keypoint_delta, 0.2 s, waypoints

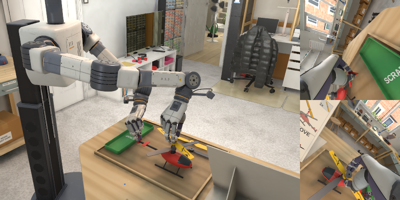R 110 553 858, -1 100 0, -57 -1 -82, 29, tips 15 25 124, 24 69 125, 6 69 126, -10 40 66, -22 39 59. L -31 628 958, 33 86 -38, 60 11 79, 0, tips 16 -41 124, 16 -53 125, 6 -45 63, -10 -43 56, -22 -42 51. Base. Camera 1521, 1 42 91, 100 -3 0

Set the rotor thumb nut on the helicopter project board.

R500499500518500487482500513t500500500m500499500r500500500l500500500 L500500500t501489496i502513495m500500500r500500500l500500500 B500500500
